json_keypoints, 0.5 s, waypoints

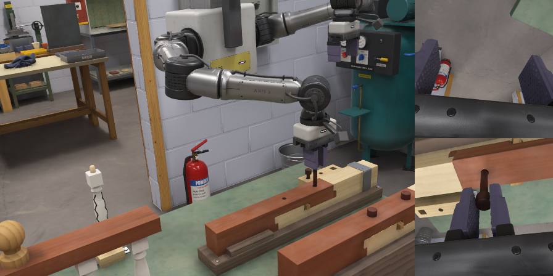R 644 -297 158, 1 1 -100, -20 -98 -1, 16. L 491 87 340, 0 0 -100, 0 -100 0, 94. Base. Camera 1194 -1134 609, -70 62 -35, 69 72 -8
{"right": {"points": [643.1, -298.3, 277.9, 647.4, -279.4, 158.1, 640.1, -315.1, 157.8]}, "left": {"points": [490.8, 87.0, 460.4, 490.6, 30.1, 340.4, 490.5, 144.1, 340.4]}, "base": [0.0, 0.0, 0.000]}

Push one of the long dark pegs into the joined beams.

{"right": {"points": [643.5, -297.8, 229.9, 645.8, -287.4, 110.0, 641.8, -307.0, 109.9]}, "left": {"points": [490.2, 87.3, 460.6, 490.0, 30.3, 340.6, 490.0, 144.3, 340.7]}, "base": [-0.1, -0.4, -0.001]}
